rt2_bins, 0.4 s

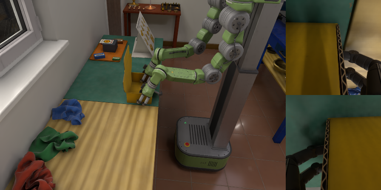R 539 52 8, 45 2 -89, -3 100 1, 7, tips 19 -12 129, 18 10 127, -18 10 128, -18 -12 128. L 532 280 9, 45 2 -89, -2 100 1, 5, tips 19 11 129, 18 -10 128, -18 -10 129, -18 11 129. Base. Camera 420 1299 877, 7 -78 -62, -99 -11 2

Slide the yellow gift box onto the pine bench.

0 128 128 137 128 128 128 235 128 125 129 128 131 128 128 131 128 128 124 128 128 128 123 125 125 129 255 128 128 128 128 128 128 128 128 128 128 128 128 128 128 128
